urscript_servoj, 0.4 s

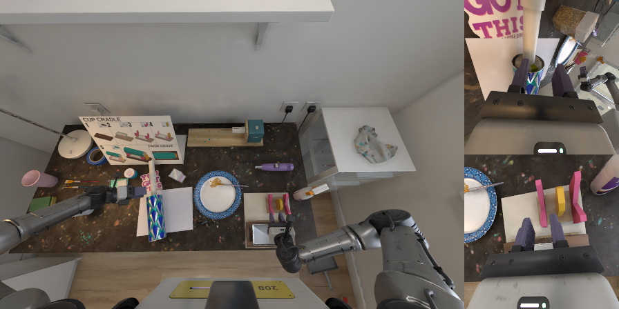R joints 32 46 -121 127 -36 -92 -66, 206 -196 116, 74 1 -68, 1 -100 0, 30. L joints 36 75 -95 85 -16 37 -44, 318 437 98, 20 -71 -67, 17 -65 74, 43. Torso joints 581. Base. Head 0 69. Camera 216 0 865, 36 0 -93, 0 -100 0
servoj([0.5536, 0.8062, -2.1129, 2.2177, -0.6356, -1.5993, -1.1508]) # right
rq_move(175) # right
servoj([0.6252, 1.3027, -1.6511, 1.4829, -0.2743, 0.6492, -0.7701]) # left
rq_move(139) # left
set_torso([0.581])
set_base([0.000, 0.000, 0.0000])
set_head([0.0002, 1.1991])

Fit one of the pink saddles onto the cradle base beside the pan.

servoj([0.6185, 1.2747, -1.6476, 1.4182, -0.2659, 0.6910, -0.7709]) # left
set_base([0.000, 0.000, -0.0001])
